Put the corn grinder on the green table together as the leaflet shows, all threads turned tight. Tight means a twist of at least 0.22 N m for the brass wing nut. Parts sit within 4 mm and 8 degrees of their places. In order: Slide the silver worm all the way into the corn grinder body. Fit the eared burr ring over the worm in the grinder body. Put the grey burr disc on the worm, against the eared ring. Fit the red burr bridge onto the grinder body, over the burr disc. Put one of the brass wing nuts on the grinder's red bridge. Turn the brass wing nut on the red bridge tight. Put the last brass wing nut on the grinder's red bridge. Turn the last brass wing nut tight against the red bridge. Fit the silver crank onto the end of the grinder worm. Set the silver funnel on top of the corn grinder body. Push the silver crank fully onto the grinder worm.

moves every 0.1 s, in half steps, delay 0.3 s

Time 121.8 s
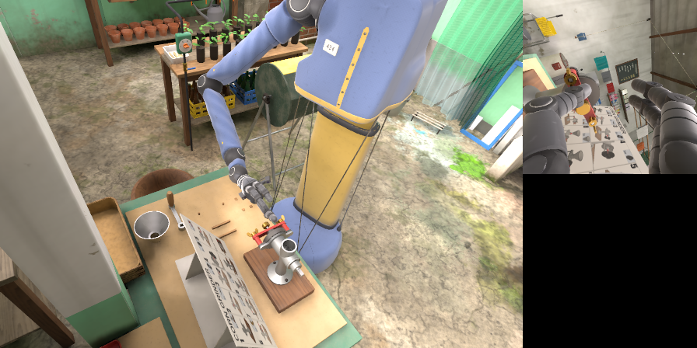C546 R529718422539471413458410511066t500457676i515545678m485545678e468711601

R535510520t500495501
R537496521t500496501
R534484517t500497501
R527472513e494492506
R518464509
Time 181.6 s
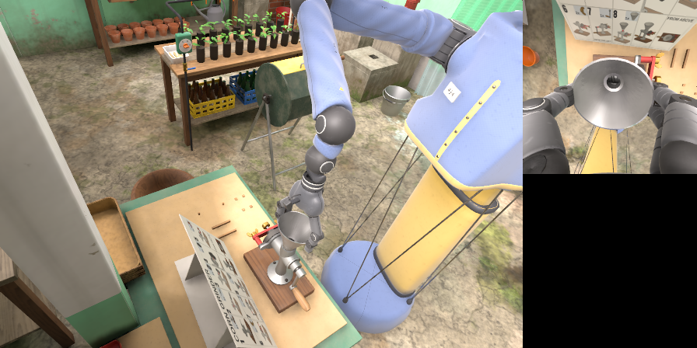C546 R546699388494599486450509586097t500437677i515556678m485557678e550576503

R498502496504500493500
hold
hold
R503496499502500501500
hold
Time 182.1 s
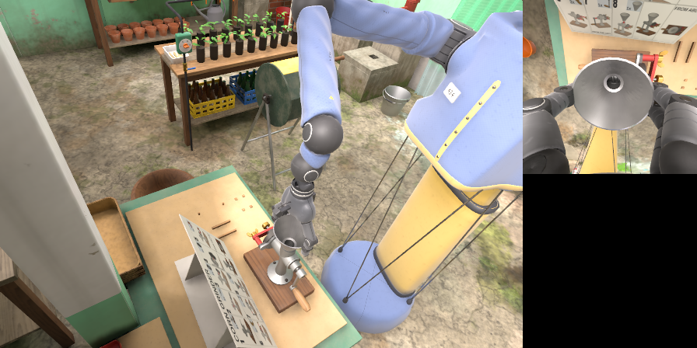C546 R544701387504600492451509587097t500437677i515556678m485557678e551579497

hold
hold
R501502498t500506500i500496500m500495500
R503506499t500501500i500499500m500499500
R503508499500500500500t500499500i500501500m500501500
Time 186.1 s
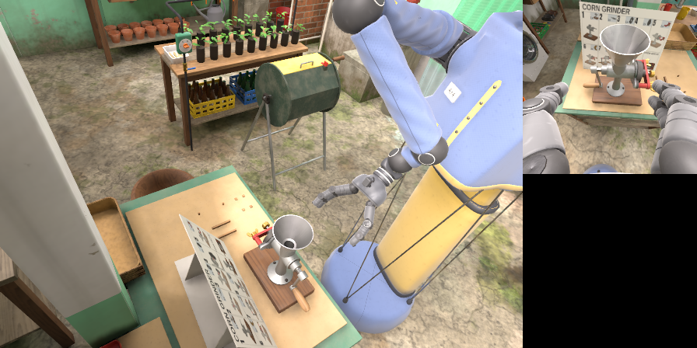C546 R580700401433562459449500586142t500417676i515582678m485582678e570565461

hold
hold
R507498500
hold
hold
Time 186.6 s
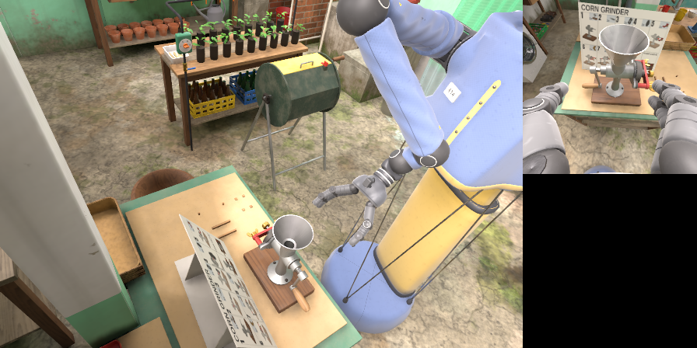C546 R580700401432562460449500586142t500417676i515582678m485582678e572564458

hold
R502500497500506493500e505482508
R498506492501514487500e508466510
R492516479504524479500
R487532468506530473500
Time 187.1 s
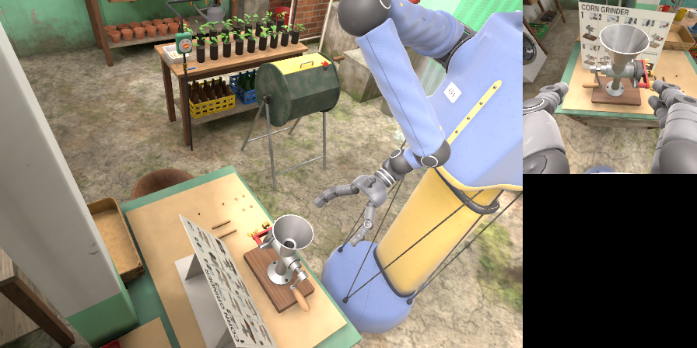C546 R580700401432562461450500586142t500417676i515582678m485582678e573564457

R477546457505534470500e465542530
R471554448505538470500
R470558439506540473500
R468560435504542474500
R468558439505540477500
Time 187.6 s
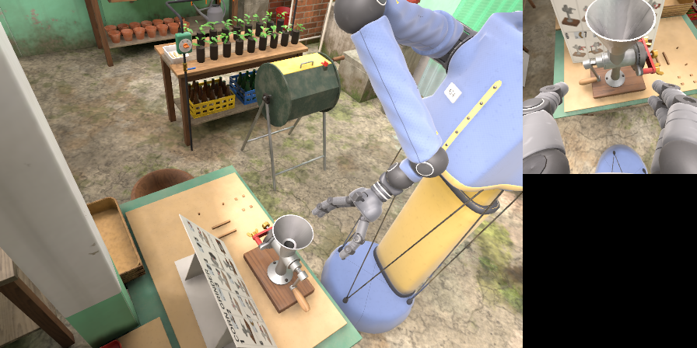C546 R576709394439577479474505596142t500417676i515582678m485582678e571565460

R469552452504540479500
R475534477504532483500
R479520499503524488500
R487506509502512494500
hold
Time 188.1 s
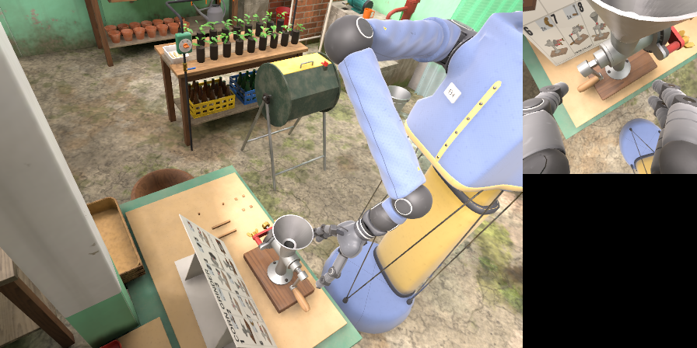C546 R568725380455589504512502599142t500417676i515582678m485582678e568583455

hold
hold
hold
hold
R500498500
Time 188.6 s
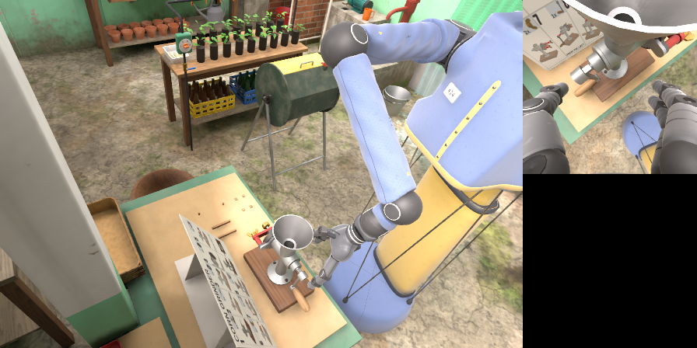C546 R565726381459591508519500598142t500417676i515582678m485582678e567587456

hold
R500498500
hold
hold
hold
R496496510
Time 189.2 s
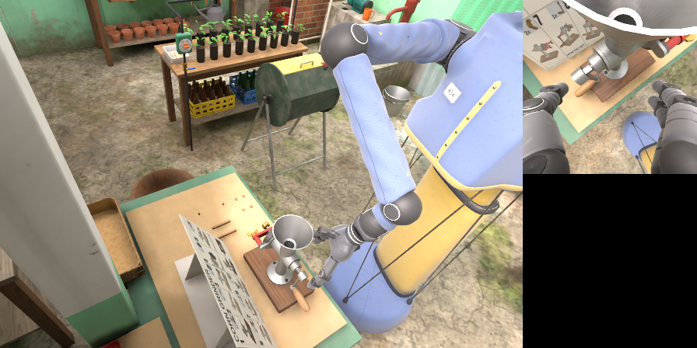C546 R565727381459591508519500598142t500417676i515582678m485582678e567587456

R492494516
R490494515
R495496511
R496498510
R497498508
R496498510
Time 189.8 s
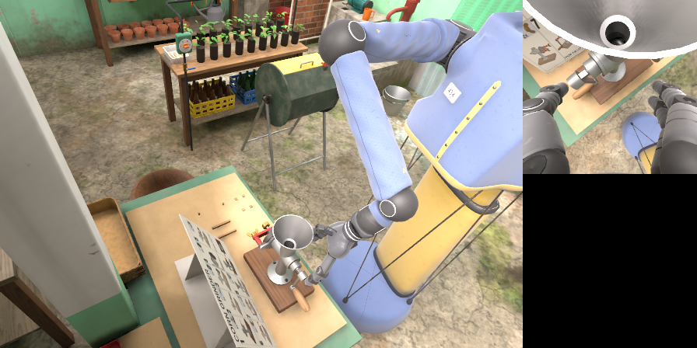C546 R563726383459591508519500598142t500417676i515582678m485582678e566586458

R498498511
R496498510
R496498510t500501501
hold
Rt500502501
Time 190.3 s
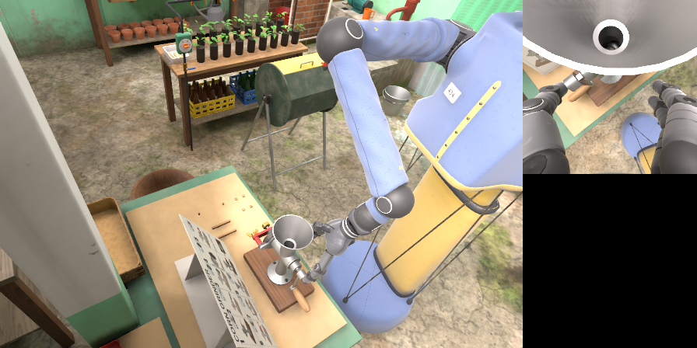C546 R562726386459591508519500598143t500416676i515582678m485582678e564586460

hold
Rt500502501
Rt500501500
hold
hold
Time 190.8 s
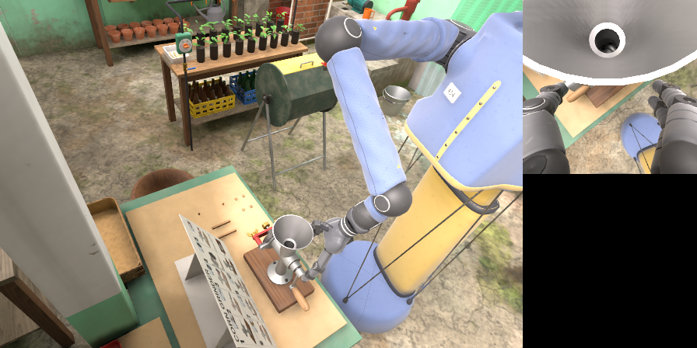C546 R561726387459591508519500598142t500417677i515582678m485582678e564586461

R504496500t500499500
hold
hold
hold
R505498496
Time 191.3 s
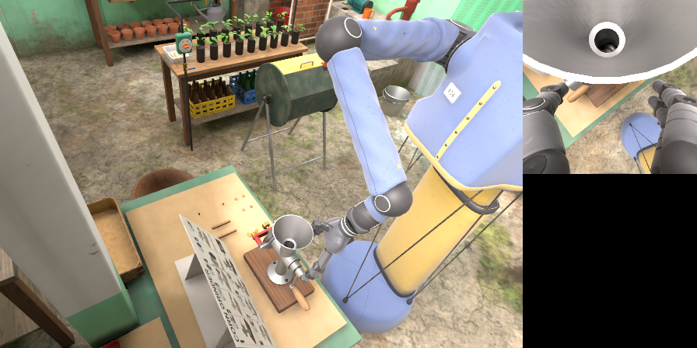C546 R561726387459591508519500598142t500417677i515582678m485582678e564585461

R508496491
R521488485
R535474482
R547462482
R554454487e523466475
R557450489e538438467
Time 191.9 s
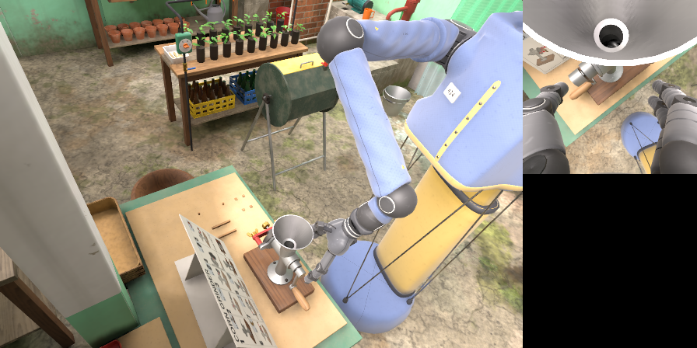C546 R564725384459591508519500598143t500417677i515582678m485582678e565585460

R554450489e543432466
R546458491
R532468494
R515484498
hold
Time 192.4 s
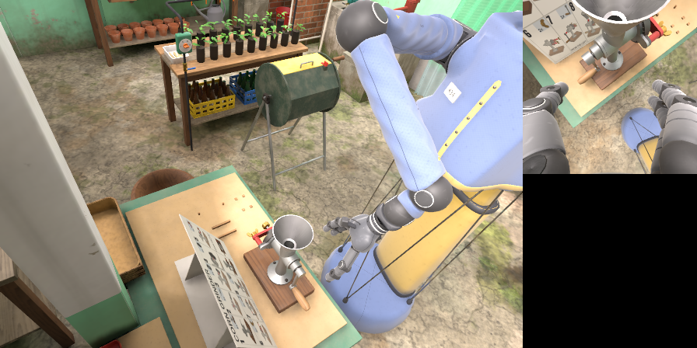C546 R577713381458590508519500598143t500417677i515582678m485582678e573573452

R502498501
hold
hold
hold
hold
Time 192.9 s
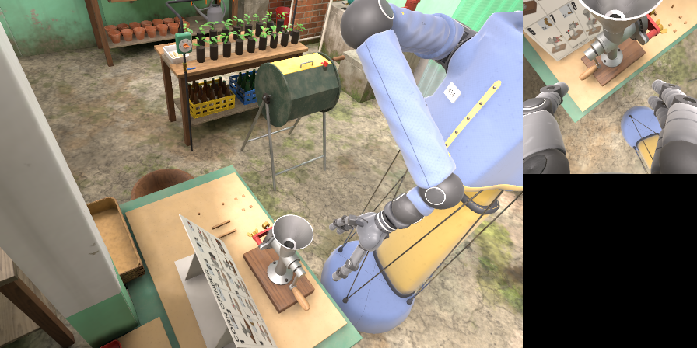C546 R580710380459591508519500598143t500417677i515582678m485582678e575570451

hold
hold
hold
hold
hold
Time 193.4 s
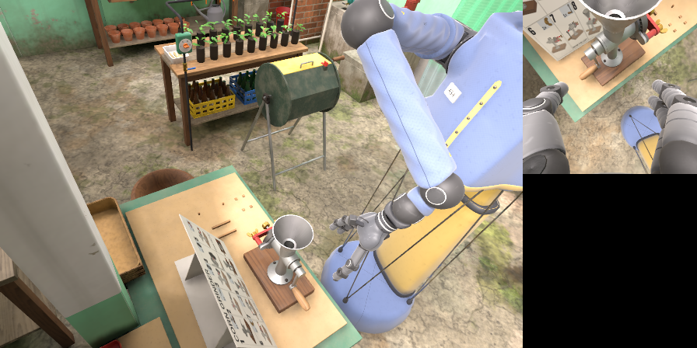C546 R580710380459591508519500598143t500417677i515582678m485582678e575570451

hold
hold
hold
hold
hold
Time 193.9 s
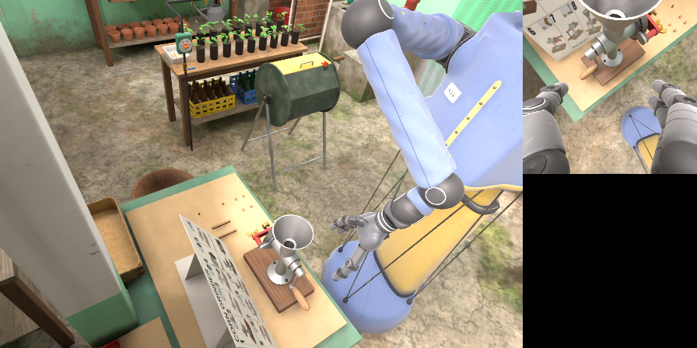C546 R580710380459591508519500598143t500417677i515582678m485582678e575570451

done
